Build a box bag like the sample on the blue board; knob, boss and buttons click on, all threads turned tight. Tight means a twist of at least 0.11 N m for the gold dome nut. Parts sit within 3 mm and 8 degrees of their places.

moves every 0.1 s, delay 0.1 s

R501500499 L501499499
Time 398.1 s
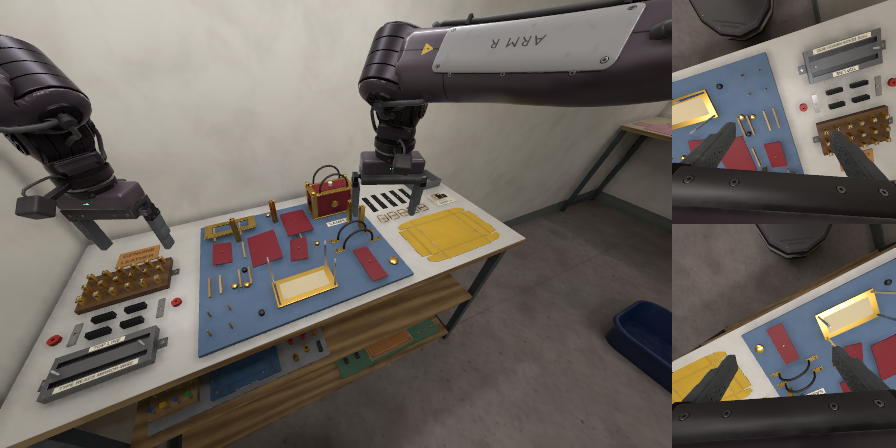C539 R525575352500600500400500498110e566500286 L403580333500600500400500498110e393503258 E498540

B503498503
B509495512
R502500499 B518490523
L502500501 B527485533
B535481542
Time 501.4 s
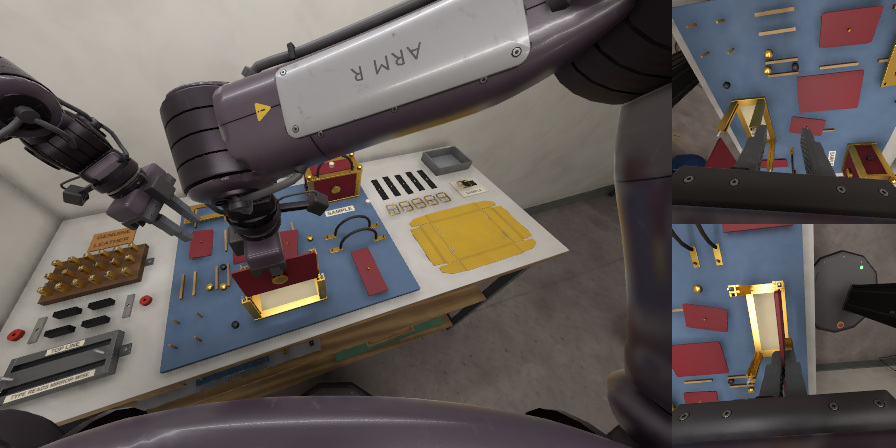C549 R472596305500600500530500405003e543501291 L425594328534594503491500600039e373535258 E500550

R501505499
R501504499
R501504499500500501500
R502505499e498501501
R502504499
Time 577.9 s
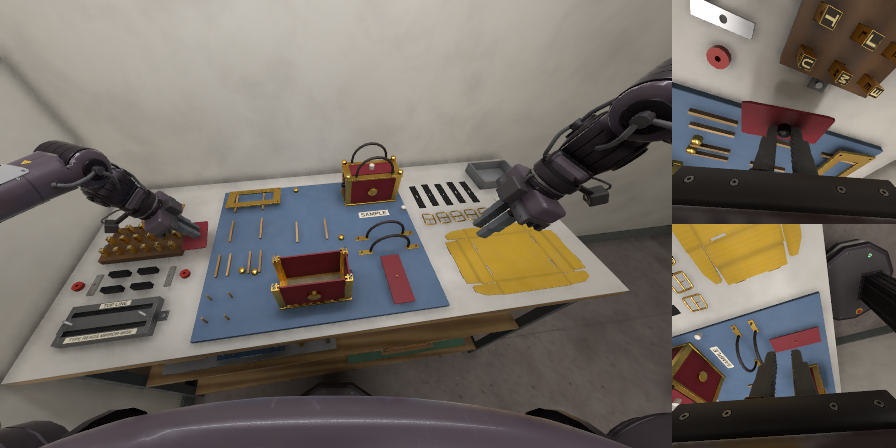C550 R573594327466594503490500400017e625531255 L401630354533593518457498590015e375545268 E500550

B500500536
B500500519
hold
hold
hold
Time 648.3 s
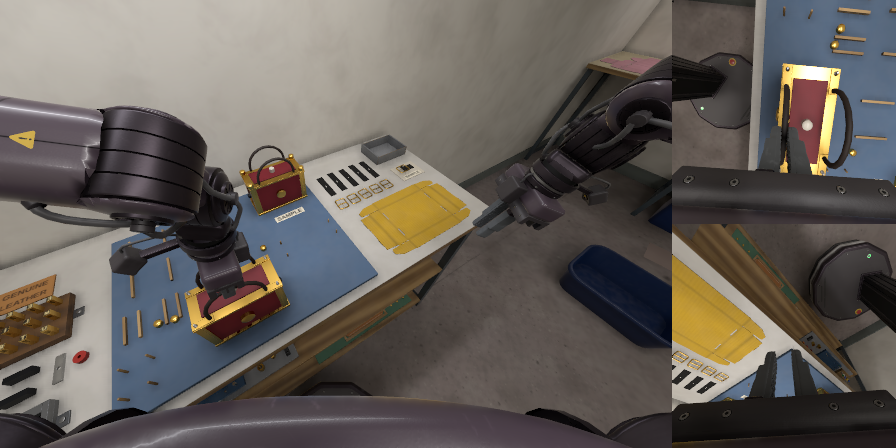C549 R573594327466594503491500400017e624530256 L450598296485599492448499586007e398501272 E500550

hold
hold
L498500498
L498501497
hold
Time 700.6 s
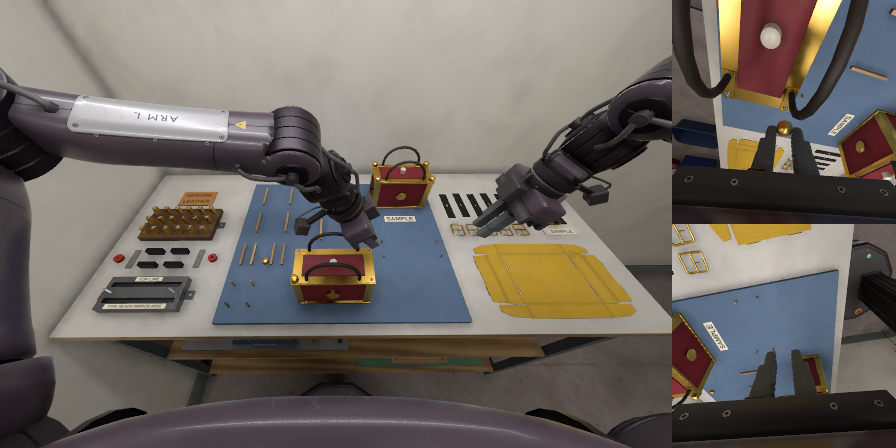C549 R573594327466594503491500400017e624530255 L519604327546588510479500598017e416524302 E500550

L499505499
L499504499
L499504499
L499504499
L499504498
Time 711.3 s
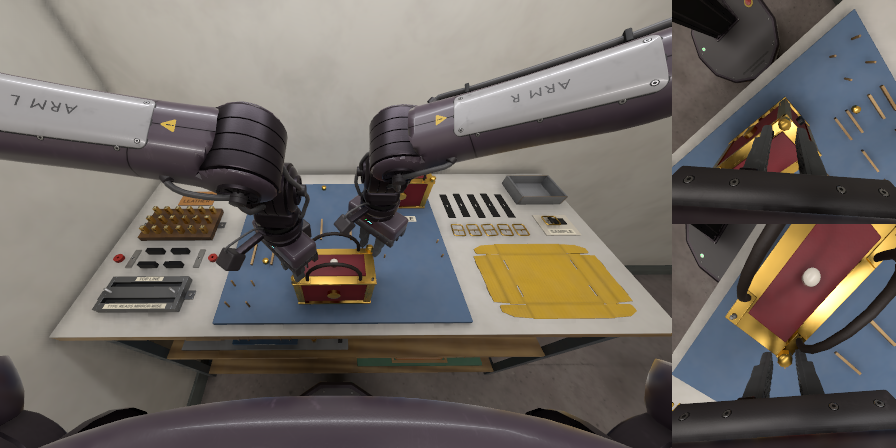C550 R519611327500600500429500570026e576505292 L478604308500600499429500570027e409513292 E500550

L500512499501500500500
L500515499
L499513499
L500508499
L500504498
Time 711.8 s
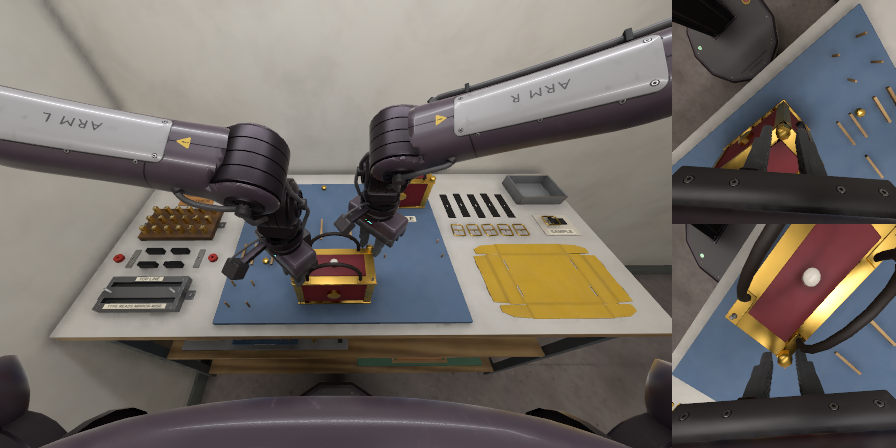C550 R519611327500600500429500570026e576505292 L477610309500600500429500570027e409516294 E500550

hold
hold
hold
R500500500501501500474 L500499499500500500473
R500500500501505500500 L501499499500504500500
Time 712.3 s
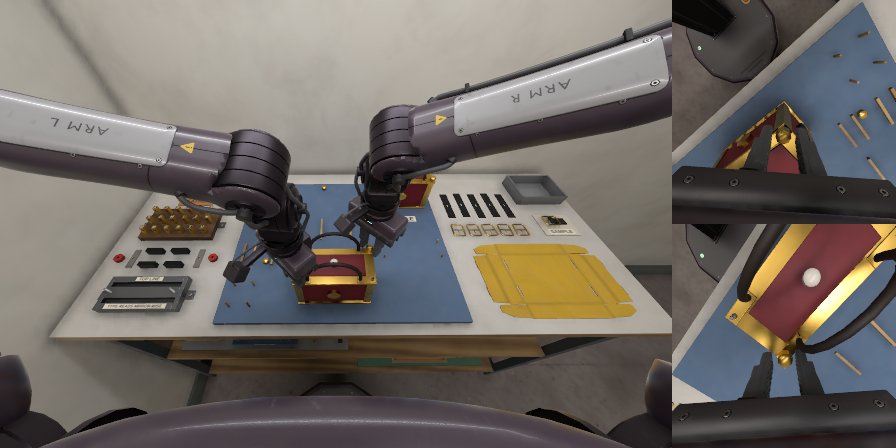C549 R519611327500600500429500570026e576505292 L477612308500600500429500570027e409516295 E500550

R500500499500524500500 L501500499500524500500e503495499
R500500499500545500500 L500500499500545500500
R501501499500554500500 L500500499500554500500
R501501499500555500500 L500500499500555500500e505492497
R501501499500555500500 L500500499500556500500
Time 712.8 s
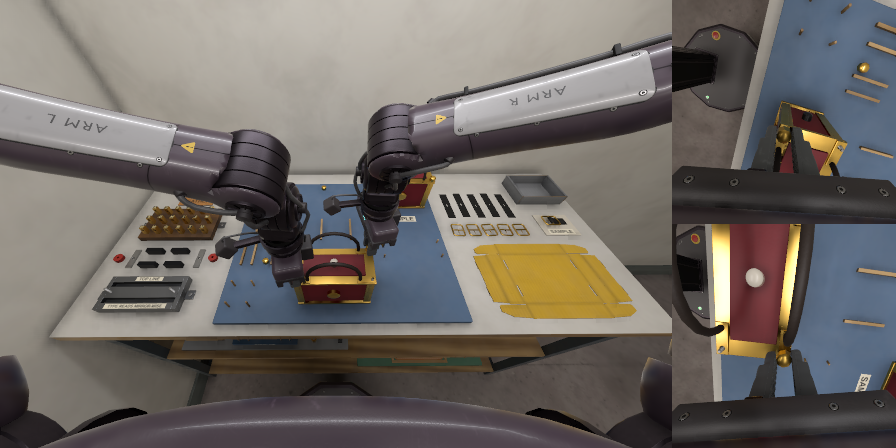C549 R519612327500600500500500600016e579510295 L477611308500600500499500600017e411513293 E500550

R501501499500556500500e504511506 L500500499500556500500e505491497
R500501499500556500500 L500500499500556500500
R500501499500556500500 L500500499500556500500
R501501499500556501500 L500500499500555500500e506491496
R501501499500556500500 L500501499500555500500
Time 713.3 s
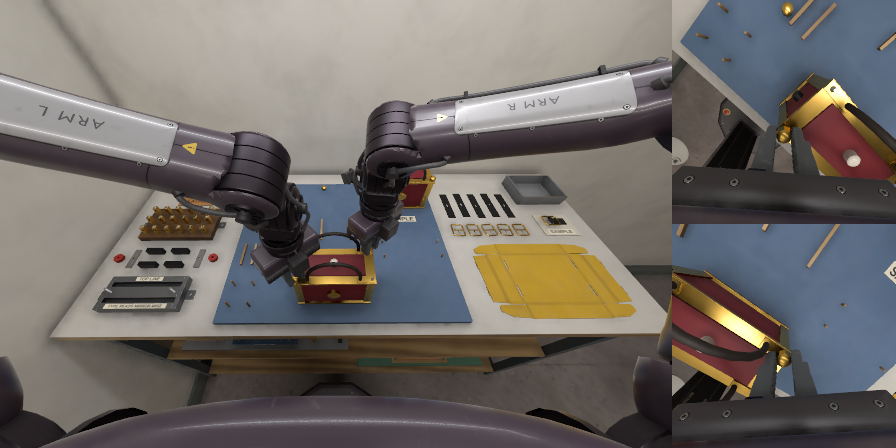C549 R518612327500600500582500557016e581515297 L477612309500600500582500557017e412509292 E500550

R501501499500555500500e502509504 L500501499500556500500
R501501499500555500500e500499500 L500501499500556500500
R501501499500556500500 L500501499500556500500
R501501499500556500500e500503502 L500501499500556500500e507490495
R501501499500555500500e498498500 L500501499500555500500
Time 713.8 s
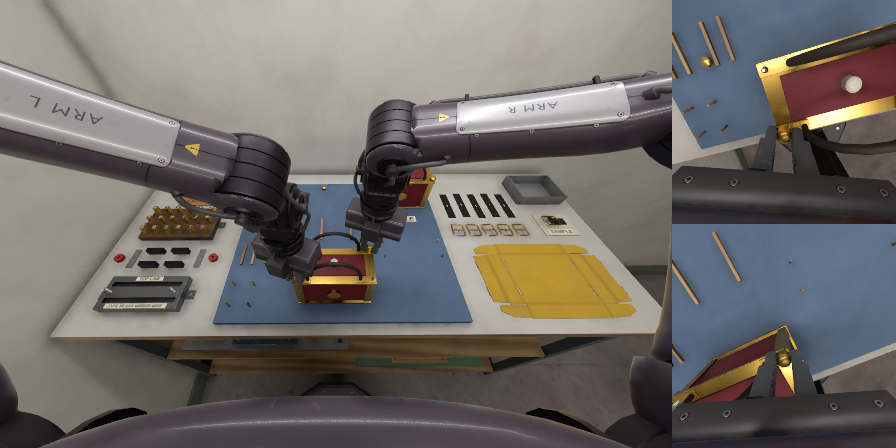C549 R518612327500600500584500446016e583519298 L477612309500600500584500446017e416502289 E500550

R501501499500556500500 L500501499500555500500
R501501499500556500500e499500500 L500501499500556500500
R501501499500556500500e498497499 L500501499500556500500
R501501499500555500500 L500501499500556500500e502499500
R501501499500555500500e499500501 L500501499500556500500
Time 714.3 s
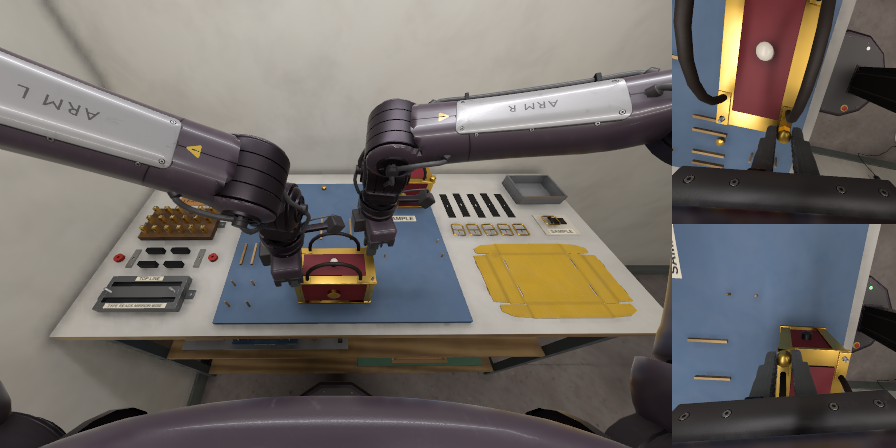C549 R518611327500600500493500400016e583519298 L477611309500600500493500400017e419498286 E500550

R501501499500556500500 L500501499500555500500e501500501
R501501499500552500510e500502501 L500501499500551500510e498504504
R501501499500532500508 L500501499500532500507
L500501499500511500500
R501500499500501500500
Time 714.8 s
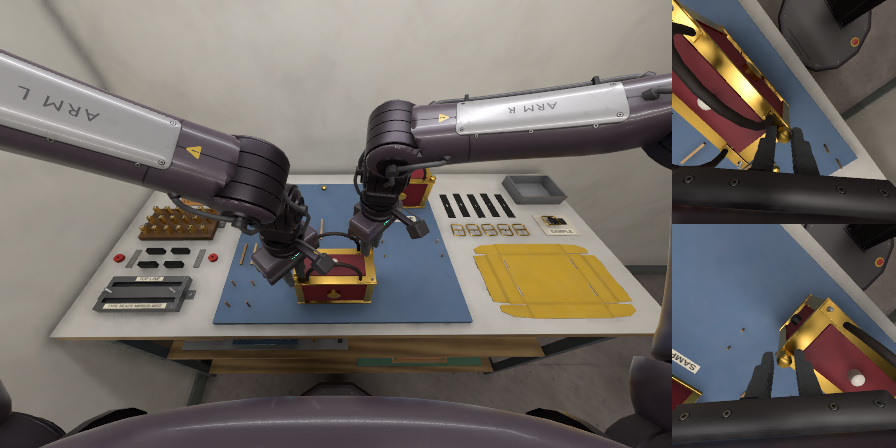C549 R519612327500600500429500429026e583519298 L477612309500600500429500429024e419498286 E500550

R500499499500500500500
L500499499
R499499498500496500500 L500499499500496499500
R500498498500476500500e496493498 L500498499500476500500
R500497499500455500500 L500497499500455500500
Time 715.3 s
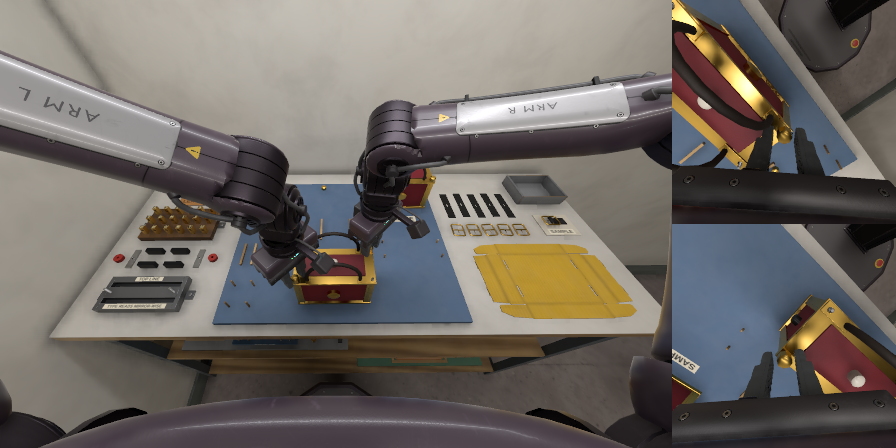C549 R519612327500600500441500419024e582518297 L477612309500600500442500419024e418499286 E500550

R500493499500446500500 L500493499500446500500
R500490499500444500500e495485494 L500490499500445500500e492506502
R499489499501444500500e494483492 L500489499500445500500e494504501
R500489498501445500500e494484492 L500489498500444500500e493505501
R501489498500445499500e493485492 L500489498500444500500e494505501
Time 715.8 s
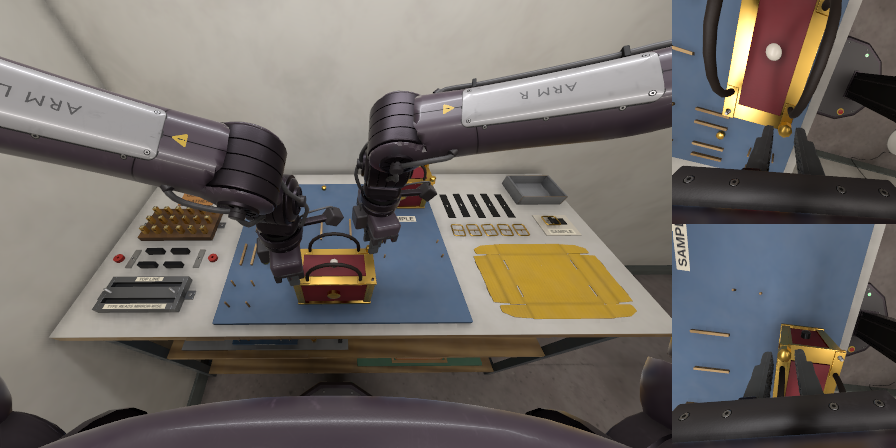C549 R519607327500600501542501409024e580509293 L477607309500600500542500409024e413503287 E500550

R500489499500444499500e493485492 L500490499500444500500
R500493499500444500500e493487493 L500494499500444500500
R500498499500445500500e493489494 L500498499500445501500
R500500499500444500500 L500499499500445501500
R501500499500444500500 L501499499500444500500
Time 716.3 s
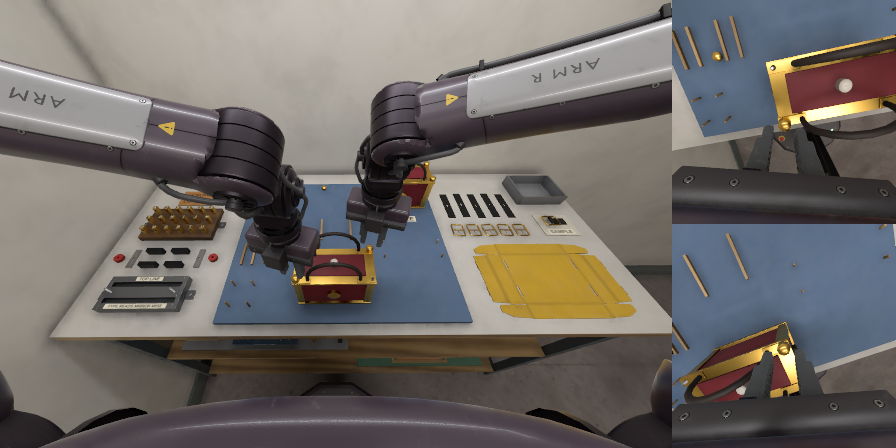C549 R519604327500600500598500482024e578503290 L477604308500600500598500482024e411505288 E500550

R500499499500444500500 L500500499500444500500e497509505
R499500499500445500500e495496498 L500501499500445500500
R500504498500445500500e498502503 L500504499500444500500
R501508499500444500500e499505506 L500508499500444500500
R501510500500444500500e500509508 L501510499500444500500
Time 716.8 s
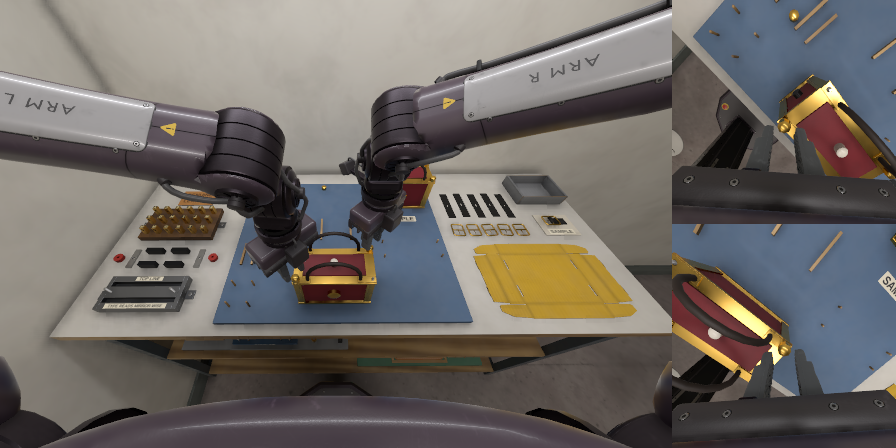C549 R519606327500600500554500584024e575501289 L477606309500600500554500584024e409512292 E500550

R500511500500444500500e499508508 L501510499500444500500
R500510499500445500500e499507507 L500510499500445501500
R500509498501445500500e500507506 L500509498500445501500
R500506498501444500500e498504504 L500506498500444500500e501504503
R500502499500448500500 L500503499500448500500e501498500
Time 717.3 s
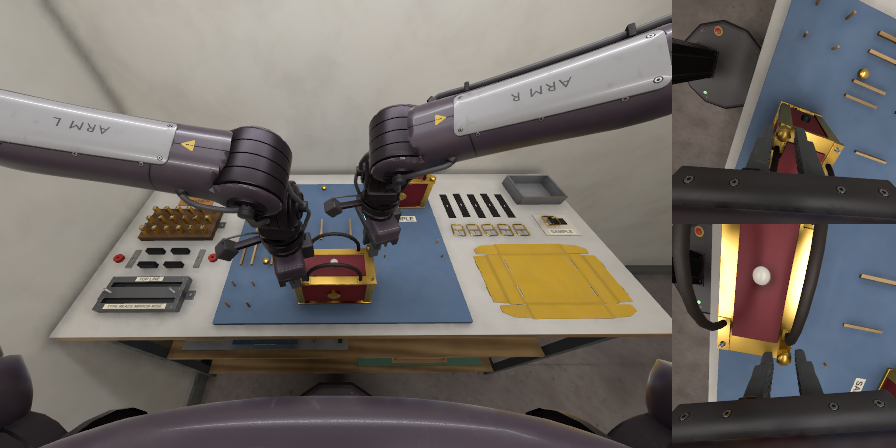C550 R518612327500600501452499588024e575504291 L477611308500600500452500588024e409517295 E500550

R501500499500468500500 L500500499500468500500
R500499499500489500500
hold
L500500499500500500500
R501500499
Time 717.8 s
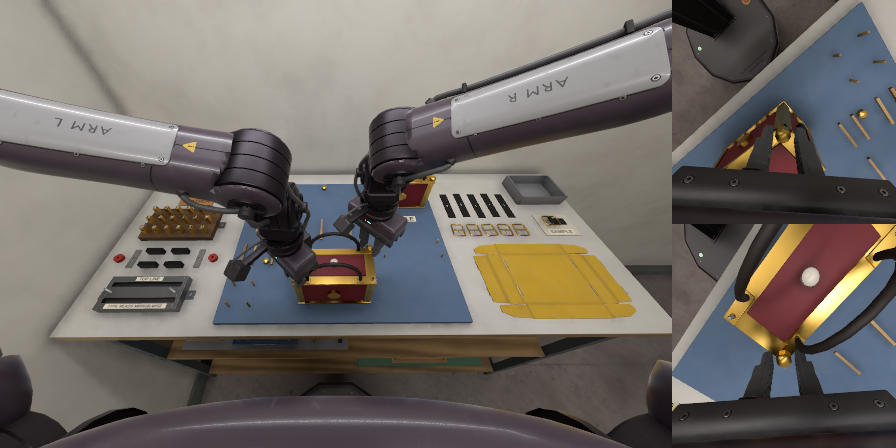C550 R518612327500600500429500570024e574502291 L477612309500600500429500570024e409517295 E500550

R501500499500500500476 L501500498500500500476
hold
R500499498500504500500 L500499498501504500500
R500500498500524500500 L500500499501524500500
R500500499500545500500 L500500499500545500500e503493498
R500500499500554500500 L500500499500554500500
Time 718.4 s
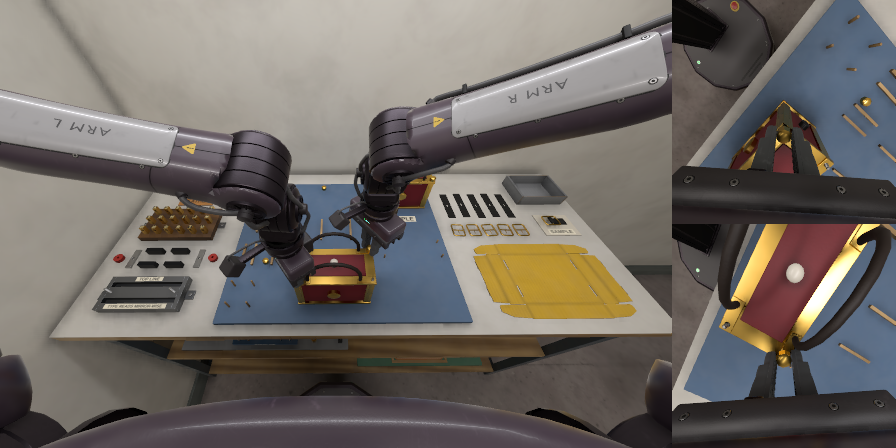C550 R519612327500600500449500586017e575504291 L478612308500600500449500586017e409516295 E500550

R500500499500556500500 L500500499500556500500e504492497
R500500499500556500500 L500501499500556500500
R500500499500556500500 L500501499500555500500e505492497
R500500499500556500500 L500501499500556500500
R500500499500555500500e504510505 L500501499500556500500
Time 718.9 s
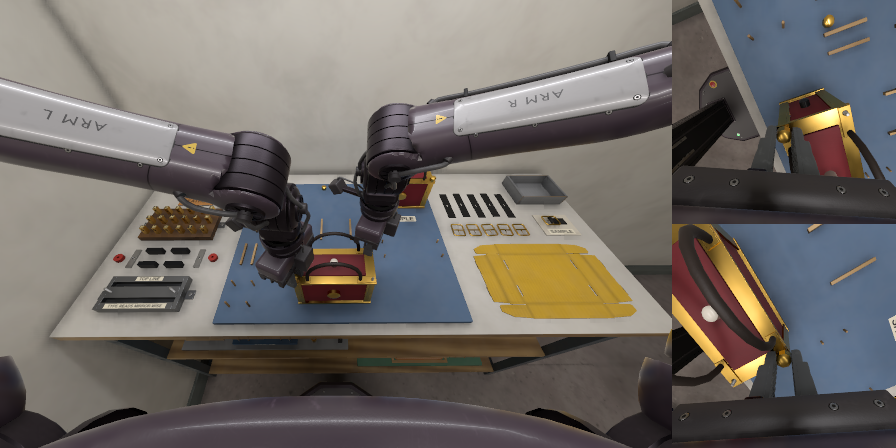C549 R519612327500600500551500586017e579511295 L477612309500600500551500586017e411511293 E500550

R500501499500555500500 L500501499501555500500
R500501499500556500500 L500501499501556500500e506490496
R500501499500556500500 L500501499500556500500
R500501499501556500500 L500501499500555500500
R500501499501556500500e503508503 L500501499500555500500e507491496
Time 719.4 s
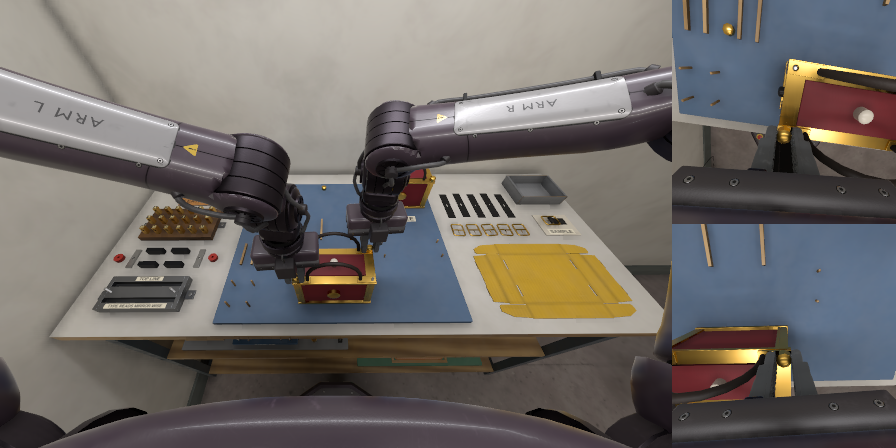C549 R518612327500600500599500486017e582519298 L477612309500600500599500486017e414506290 E500550

R501501499500555501500e499499500 L500501499500556500500
R501501499500555501500 L500501499500556500500
R501501499500556500500e499501501 L500501499500556500500
R501501499500556500500e497498500 L500501499500556500500
R501501499500556500500 L500501499500556500500
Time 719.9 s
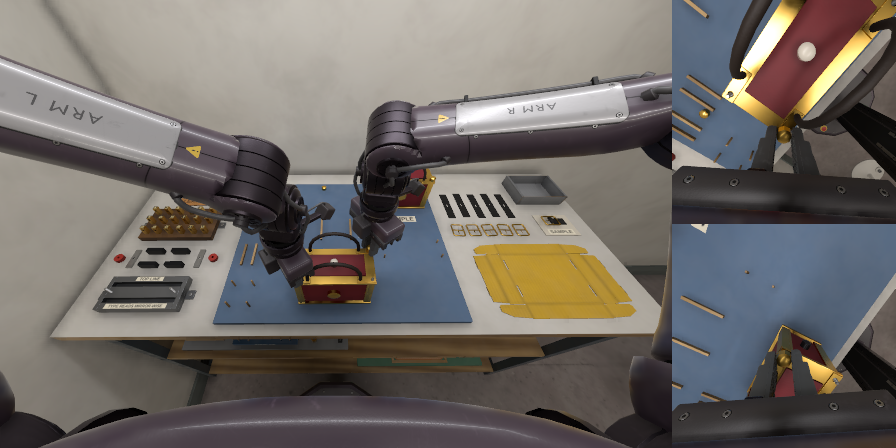C549 R518612327500600500544500410016e583519298 L477612309500600500545500411017e417501288 E500550

R501501499500555500500e498499500 L500501499500555500500
R501501499500555500500 L500501499500556500500e502500500
R501501499500556500500e499501501 L500501499500556500500
R501501499500552500510e498498500 L500501499500551500510e499503503
R501501499500532500507 L500501499500532500507
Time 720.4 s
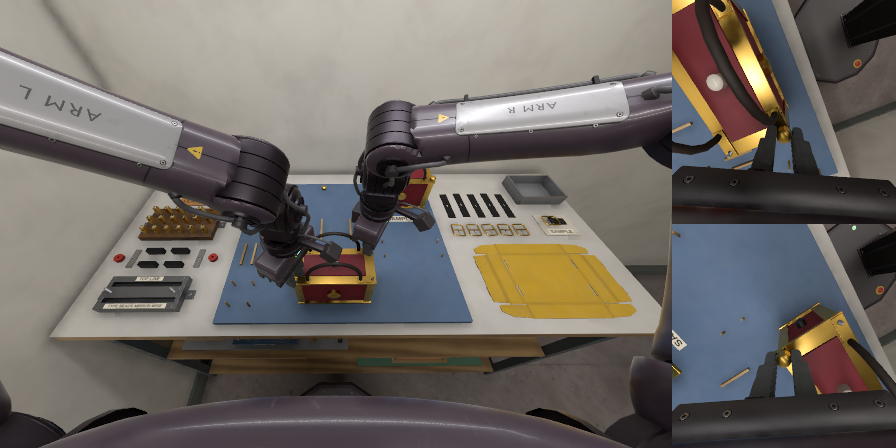C549 R518612327500600501436500423016e582518298 L477612309500600500437500423017e419498286 E500550

hold
hold
hold
hold
hold
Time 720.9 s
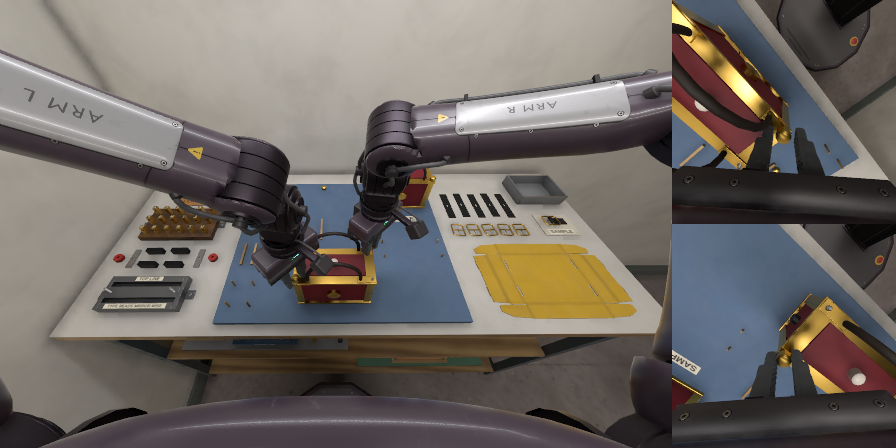C549 R519612327500600500429500430022e583518298 L477612309500600500430500429024e419499286 E500550

hold
R500499498500496500500 L500499498501496500500
R500497498500476500500 L500498498501477500500
R499496498500455500500e495489497 L500496499500456500500
R499494499500446500500e493485495 L500493499500446499500
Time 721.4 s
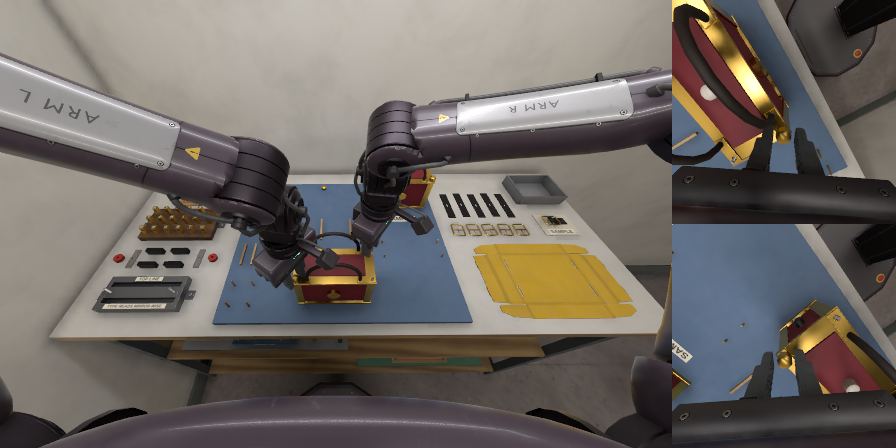C549 R518612327500600500459500409023e582516297 L477612308500600500458500409024e417500287 E500550

R500490499500445500500e494485493 L500491499500444500500
R500489499500445500500e495485493 L500490499500444500500
R500489499501444500500e494485493 L500489499500444500500
R500489499501444500500e494485492 L500489498500445500500
R501489499500444499500e493485492 L500490499500445500500
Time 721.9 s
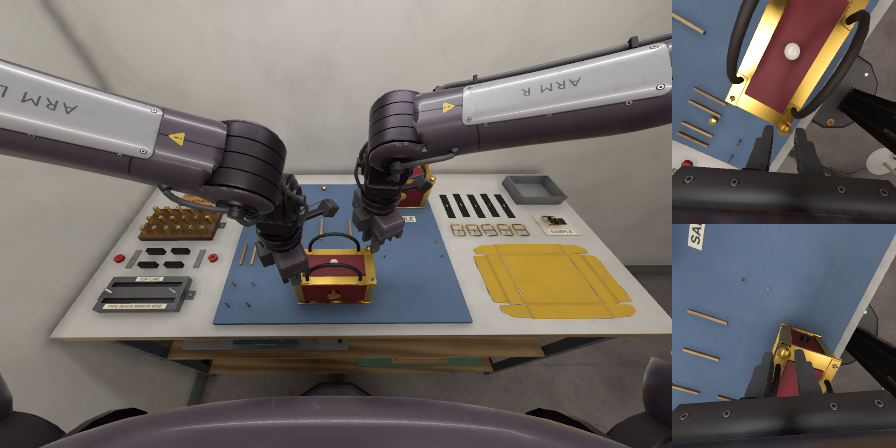C549 R518607327500600501551501414023e580509293 L477607308500600500551500414024e413503287 E500550

R500493498500444499500e492487493 L500493499500444500500
R500498499500445500500e492489494 L500498499500444500500
R500500499500445500500 L500500499500444500500
R500499499500444500500 L501499499500444500500
R501499499500444500500e495495497 L501500499500445500500
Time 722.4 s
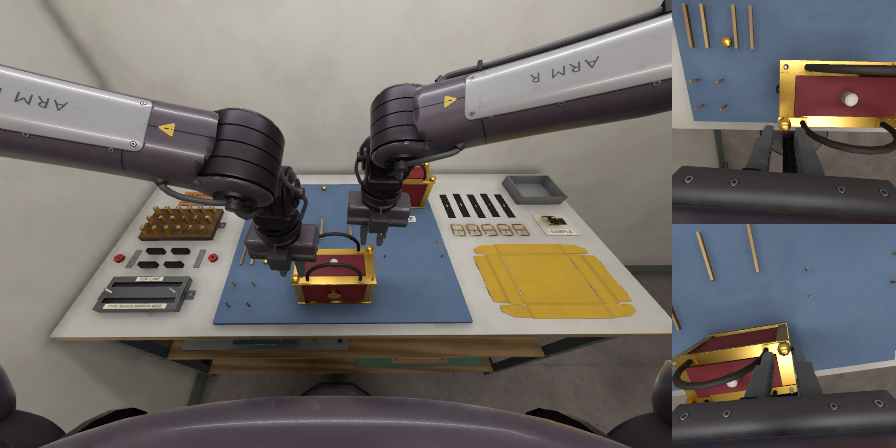C549 R518605327500600500600500503023e576502289 L477605308500600500600500504024e410507289 E500550

R501500499500444500500 L500501499500445500500
R500504499500445500500e498504504 L500504499500444500500e499509506
R500508499500445500500e500508507 L500508499500444500500e500509507
R500510499500444500500e499508507 L500510499500444500500e500512508
R500511499500444500500e499508507 L500510499500444500500e500513508
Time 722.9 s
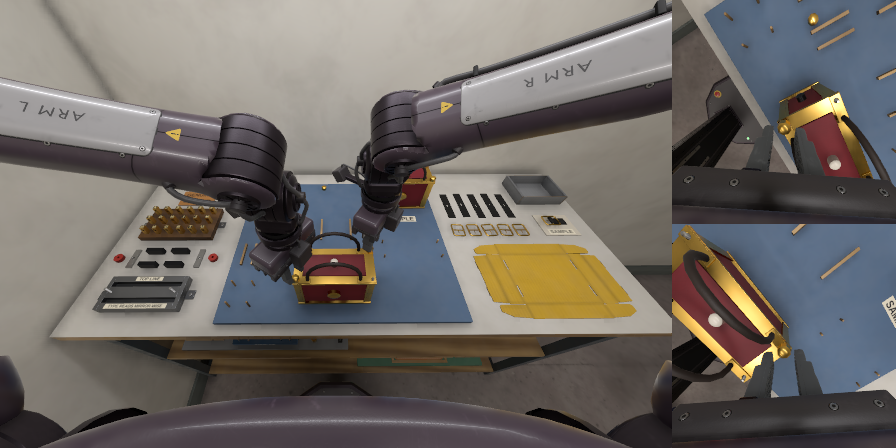C549 R518608327500600500535500594023e575502289 L477608308500600500534500594024e409514293 E500550

R500510499500445500500e499507507 L500510498500445500500e500513508
R501509499500444500500e500508507 L501509499500445500500e500512507
R501506498500444500500e500507505 L501506499500444500500e503501502
R500503499501449500500e500504504 L500503498500448500500e503498500
R500500499501468500500 L500500498500468500500
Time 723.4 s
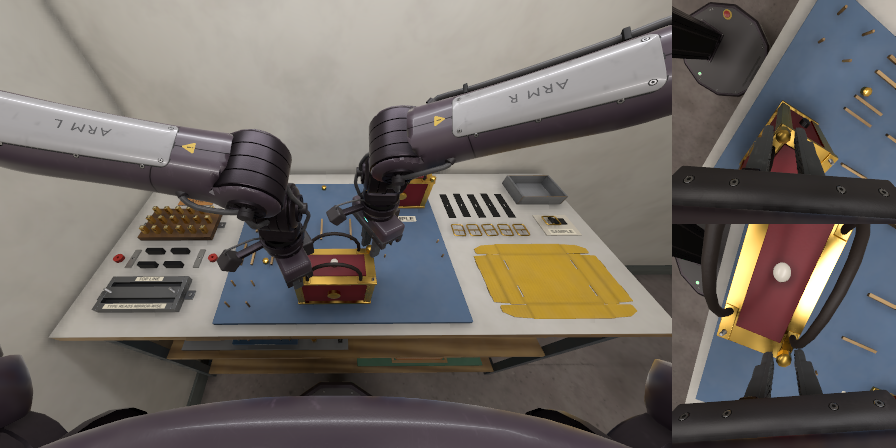C550 R519612327500600500437500577023e575505292 L477612308500600500436500577024e409517295 E500550

R500499498500489500500
hold
L500499499500500500500
hold
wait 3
R499500499
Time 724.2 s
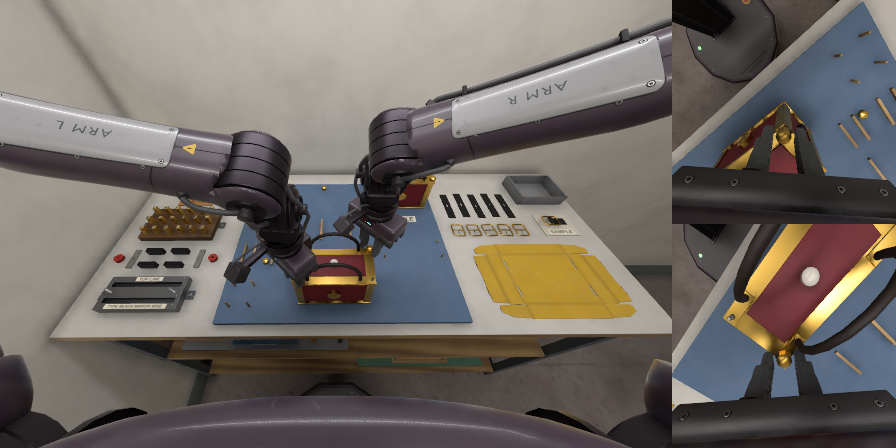C550 R518612327500600500429500571023e575505292 L477612308500600500429500571024e409517295 E500550

hold
R500499499
hold
L501500499
R500499499500500500476 L501500499500500500476
hold
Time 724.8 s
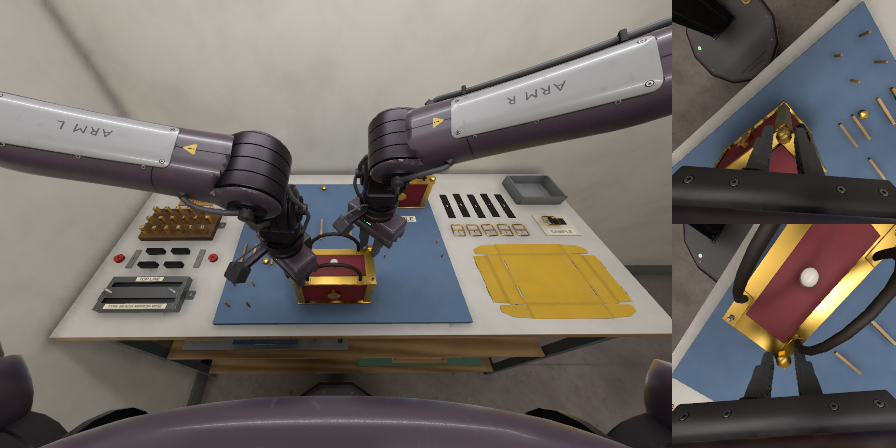C549 R518612327500600500430500571023e575505292 L477612308500600500429500571024e409517295 E500550

R500500499500512500500 L500499499500513500500
R501500498500535500500 L500500499500535500500
R500500499500550500500 L500500499500550500500e503492497
R500500499500555500500 L500500499500555500500
R500501499500556500500 L500500499500556500500e504492497
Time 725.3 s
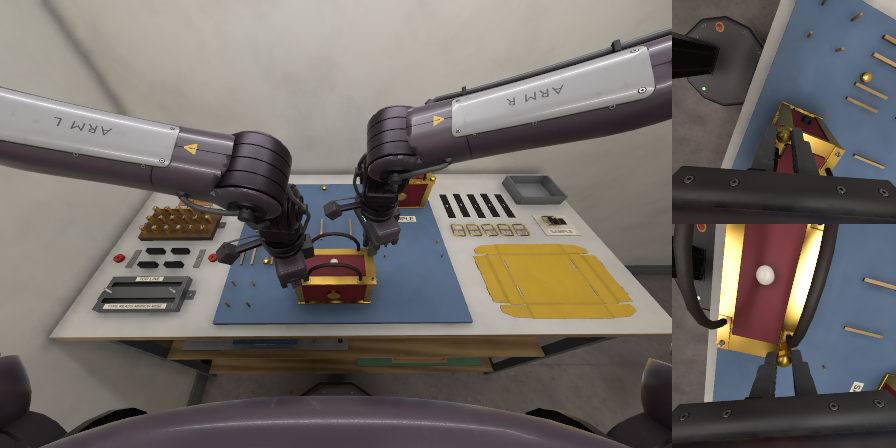C549 R518612327500600500489500599017e578509294 L477612308500600500489500599017e410515294 E500550

R500501499500556500500 L500500499500556500500
R500501499501556500500 L500500499500556500500e504491497
R500501499501555500500 L500500499500556500500
R500501499500555500500e504511505 L500500499500555500500
R500501499500556500500 L500500499500555500500e505491497
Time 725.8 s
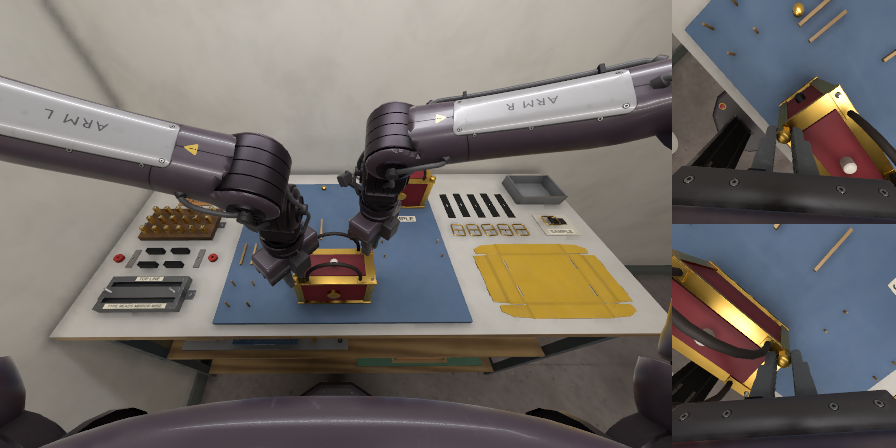C549 R518612327500600500582500557017e581516297 L477612308500600500582500557017e412510292 E500550

R500501499500556500500 L500500499500556500500
R500501499501556500500e503510504 L500500499500556500500e505491496
R500501499501556500500e499501501 L500500499500556500500
R500501499500555500500 L500500499500555500500
R500501499500555500500e499501501 L500500499500555500500e506492496
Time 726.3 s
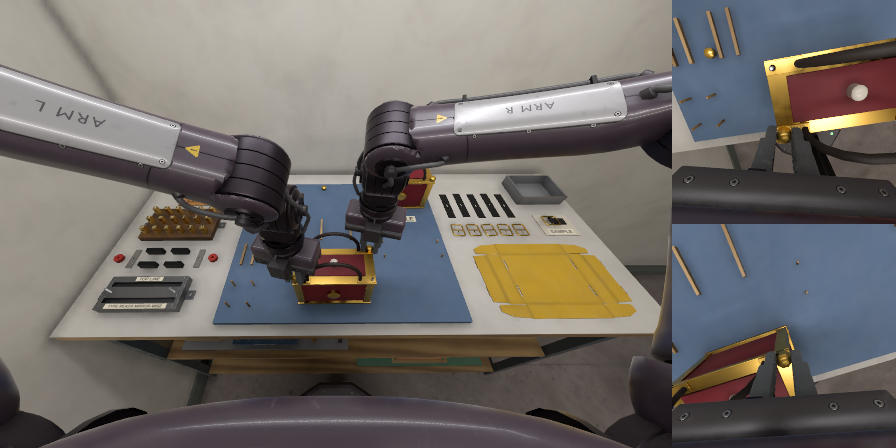C549 R518612327500600500594500465017e582519298 L477612309500600500594500465017e415505290 E500550

R500501499500556500500e497498500 L500500499500556500500
R500501499500556500500 L500501499500556500500
R500501499500556500500e499500500 L500501499500556500500e508491495
R500501499501555500500 L500501499500556500500
R500501499501555500500e500501501 L500501499500556500500
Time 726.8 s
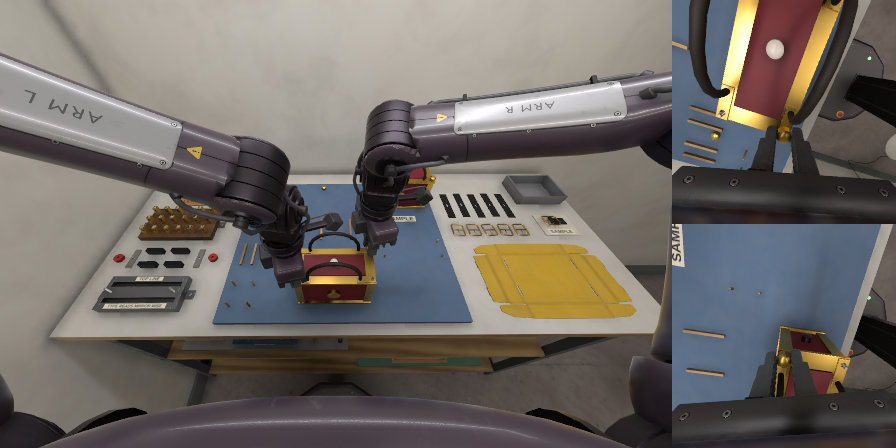C549 R518612327500600500514500401017e582519298 L477612309500600500514500401017e418500287 E500550

R500501499500556501500e498498500 L500501499500555500500e501500501
R500501499500556500500 L500501499500555500500
R500501499500543500510 L500501499500543500510e500502502
R500501499500520500507 L500501499500521500507
R500501499500505500500
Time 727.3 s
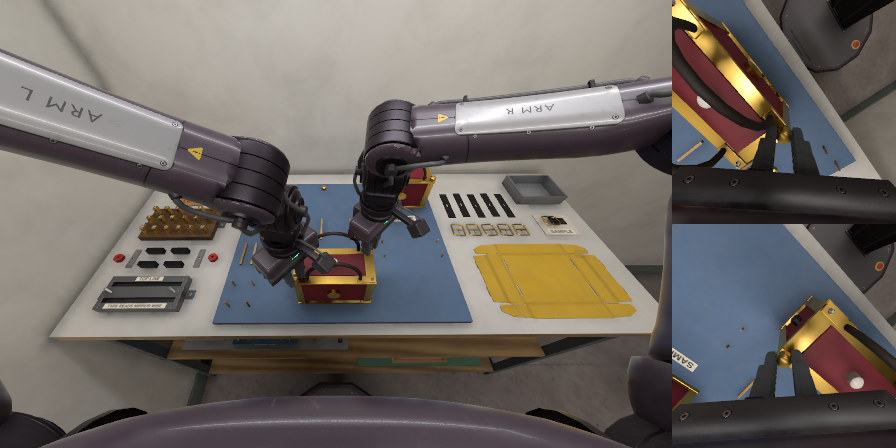C549 R518612327500600500430500428017e583520299 L477612309500600500430500428017e420498286 E500550

hold
hold
hold
R500498499500487500500 L501498498500487500500
R500497498500464500500e496490497 L500497498500464500500
